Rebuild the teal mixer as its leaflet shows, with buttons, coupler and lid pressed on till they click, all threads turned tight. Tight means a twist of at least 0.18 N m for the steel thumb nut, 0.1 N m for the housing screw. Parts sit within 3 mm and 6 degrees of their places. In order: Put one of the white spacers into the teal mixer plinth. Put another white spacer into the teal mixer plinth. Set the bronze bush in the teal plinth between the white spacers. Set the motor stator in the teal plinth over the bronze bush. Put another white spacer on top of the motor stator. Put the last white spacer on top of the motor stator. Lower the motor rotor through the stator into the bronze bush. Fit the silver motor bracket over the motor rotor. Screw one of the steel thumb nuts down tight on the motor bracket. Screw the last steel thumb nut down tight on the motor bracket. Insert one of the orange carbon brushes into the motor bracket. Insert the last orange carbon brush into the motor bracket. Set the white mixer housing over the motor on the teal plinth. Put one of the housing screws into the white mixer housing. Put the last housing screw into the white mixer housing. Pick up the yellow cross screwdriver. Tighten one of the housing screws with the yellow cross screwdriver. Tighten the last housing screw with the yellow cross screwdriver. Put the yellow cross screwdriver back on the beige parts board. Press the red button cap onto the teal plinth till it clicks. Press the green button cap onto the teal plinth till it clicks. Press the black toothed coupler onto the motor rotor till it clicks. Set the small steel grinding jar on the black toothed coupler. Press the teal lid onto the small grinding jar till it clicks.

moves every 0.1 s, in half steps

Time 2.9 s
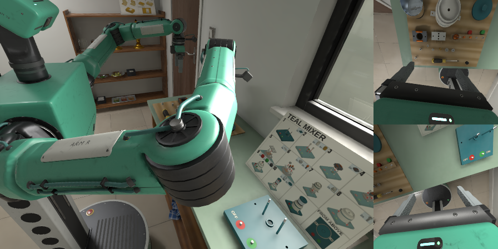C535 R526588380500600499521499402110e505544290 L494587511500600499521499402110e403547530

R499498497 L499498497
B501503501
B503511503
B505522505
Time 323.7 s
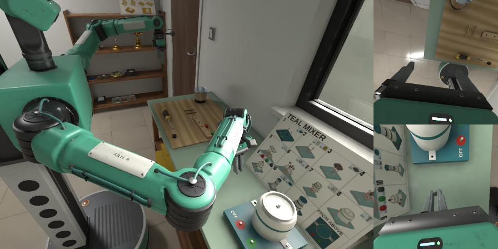C535 R558642368515595472412500453010e506587304 L463587548500600499535499406110e371546552

R525496392500514500500e473492437
R526496394500514500500e474490445
R523510409500514500500e478496458
R516526428497512501500
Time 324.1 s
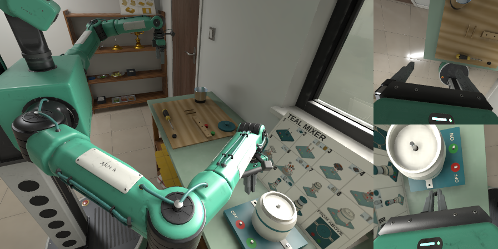C535 R563643347511595471407499463010e499585291 L463587548500600499535499406110e371546552

R510532458
R503532486
R498518499501500498500
hold
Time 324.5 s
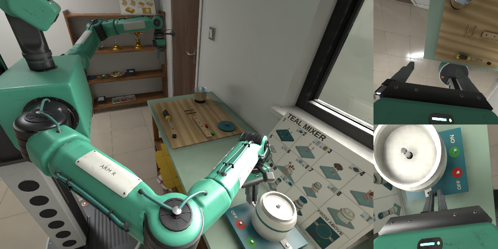C535 R564649343511595470407500464010e498588289 L464587548500600499535499406110e371546552

R498498499
hold
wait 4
R497498501
hold
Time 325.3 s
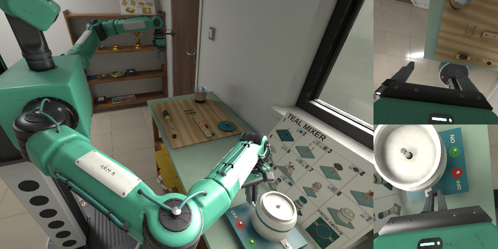C535 R564649344511595470407500464010e498588289 L463587548500600499535499406110e371546552

R497498501
hold
hold
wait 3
R512500504
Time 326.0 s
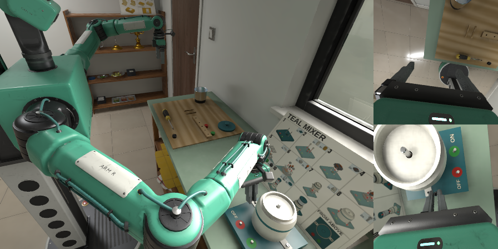C535 R564649344511595470407500464010e498588289 L463587548500600499535499406110e371546552

R525502508
R524504510501500498500
R517504506
R508502502
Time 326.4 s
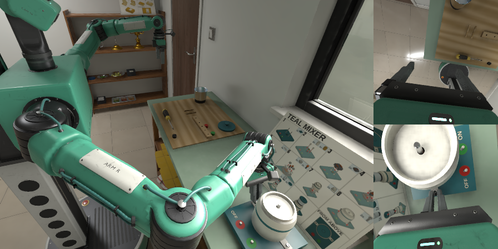C535 R569650346512595470407500464010e500589293 L464587548500600499535499406110e371546552

hold
R498498499
hold
hold
R498500499
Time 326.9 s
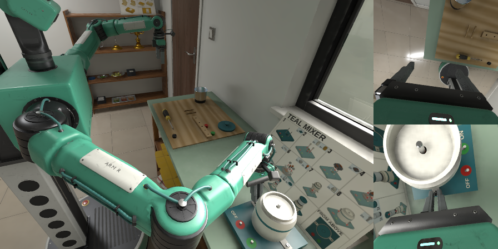C535 R569650346512595471407500464010e500589293 L463587548500600499535499406110e371546552

R498504499
R498504499
R498504499
R498504499
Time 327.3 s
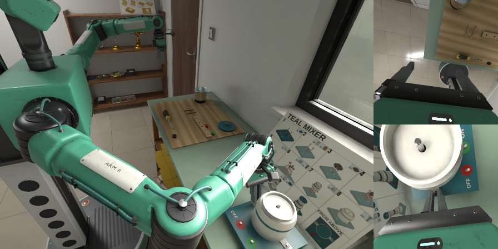C535 R569651346512595471407500464010e500589293 L463587548500600499535499406110e371546552

R498504499
R498506499
R499510497
R498498499
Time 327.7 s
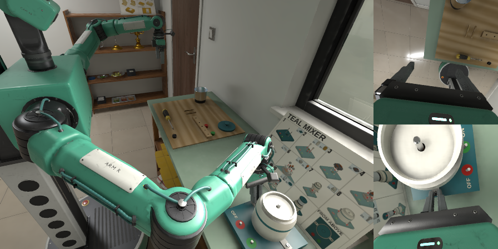C535 R569652346512595470407501464010e500590293 L463587548500600499535499406110e371546552

hold
hold
hold
hold
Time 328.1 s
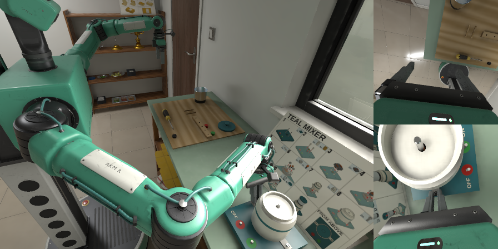C535 R569652346512595471407500464010e500590293 L463587548500600499535499406110e371546552

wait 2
R498500499
R498504499
R498508499
R498498499
hold
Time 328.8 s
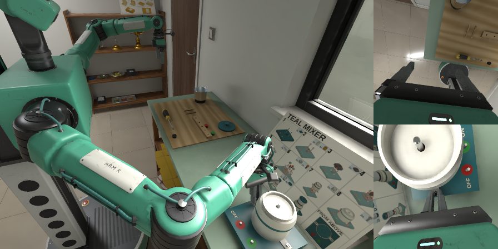C535 R569652346512595470407501464010e500590293 L463587548500600499535499406110e371546552

hold
hold
hold
hold
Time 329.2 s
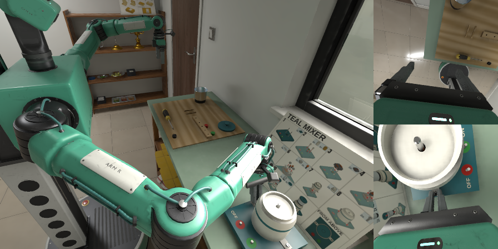C535 R569652346512595471407500464010e500590293 L463587548500600499535499406110e371546552

hold
R498500499
R497502501
R497508501
R497512501
R498498499
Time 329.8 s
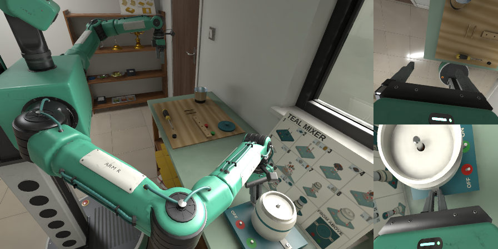C535 R569652346512595470407501464010e500590293 L463587548500600499535499406110e371546552

hold
hold
hold
hold
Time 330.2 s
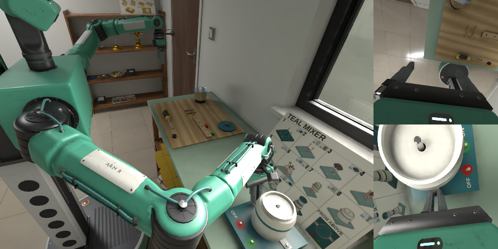C535 R569652346512595470407500464010e500590293 L463587548500600499535499406110e371546552

hold
R498500499
R497500501
R497502501
R497508501
R497512501502500501500
R498498499500500500500
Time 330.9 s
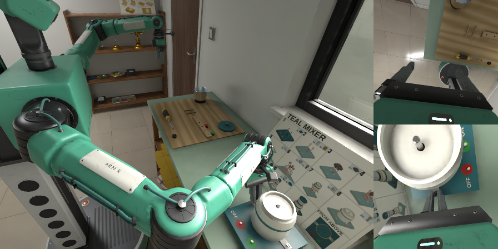C535 R569652346512595471407501464010e500590293 L463587548500600499535499406110e371546552

hold
R500500500502500501500
hold
hold
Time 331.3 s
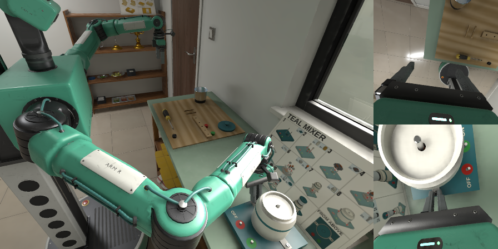C535 R569652346512595471407501464010e500590293 L463587548500600499535499406110e371546552

hold
R497488501
R494478499
R487480496
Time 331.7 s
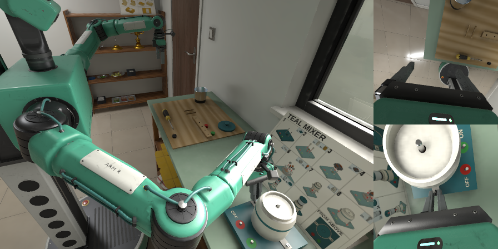C535 R568649346512595471407501464010e500589293 L464587548500600499535499406110e371546552

R476488490
R472494488
R474498489
hold
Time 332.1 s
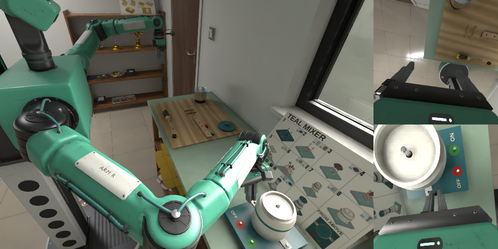C535 R563649344512595471407501464010e498589289 L463587548500600499535499406110e371546552

R495498497
hold
hold
hold
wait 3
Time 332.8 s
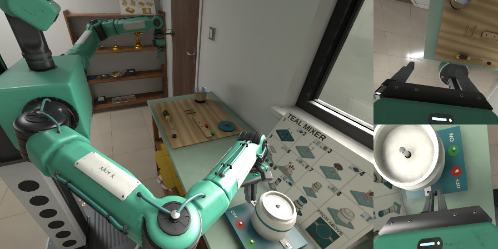C535 R563648344512595471407501464010e498589288 L463587548500600499535499406110e371546552

R512500504504498497500
R526504506506498496500
R528506507506498496500
R521506506
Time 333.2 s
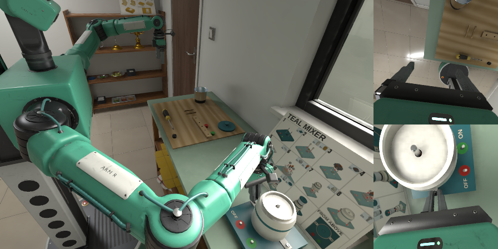C535 R568650346514596475407504463010e498590290 L464587548500600499535499406110e371546552

R510502503
R501498498501500498500
hold
hold
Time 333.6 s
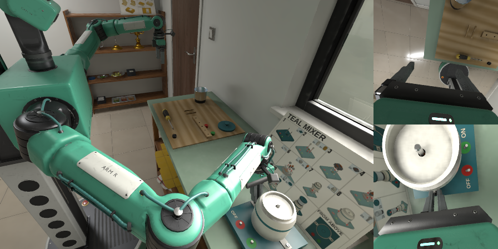C535 R569650346515596475407505463010e499590290 L463587548500600499535499406110e371546552

hold
R500500500
hold
R498500499
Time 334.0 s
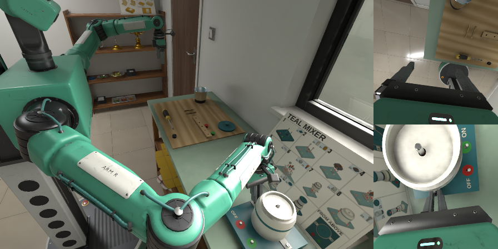C535 R569650346515596475407505463010e499590290 L463587548500600499535499406110e371546552

R498502499
R498504499
R498504499
R498504499
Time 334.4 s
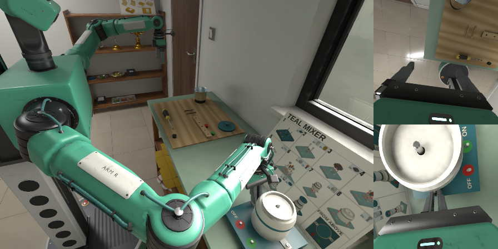C535 R569651346515596475407505463010e499591290 L463587548500600499535499406110e371546552

R498504499
R498502499
R498502499
R498506499
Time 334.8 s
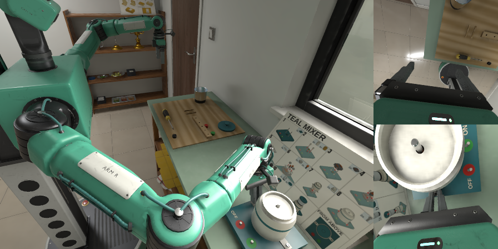C535 R569652346515596475407505463010e499591291 L463587548500600499535499406110e371546552

R499508497
R499510497
R498506499
hold
